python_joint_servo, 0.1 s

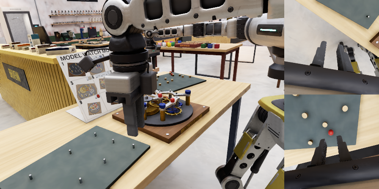R joints 85 70 -85 60 -91 90 38, 447 -567 97, 0 1 -100, 75 66 0, 24. L joints 111 41 -113 77 -72 85 9, 528 264 167, 0 0 -100, -40 -92 0, 24. Torso joints 424. Base. Camera 506 600 363, 1 -93 -36, -100 1 -7
right.servo_j([1.487, 1.230, -1.488, 1.048, -1.592, 1.564, 0.669])
right.gripper.move(0.024)
left.servo_j([1.938, 0.708, -1.979, 1.341, -1.261, 1.480, 0.151])
left.gripper.move(0.024)
torso.move(0.424)
base.move(0.000, 0.000, 0.000)

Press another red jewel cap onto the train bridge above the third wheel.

right.servo_j([1.445, 1.213, -1.543, 1.003, -1.560, 1.470, 0.641])
left.servo_j([1.940, 0.709, -1.978, 1.340, -1.260, 1.482, 0.150])
torso.move(0.423)
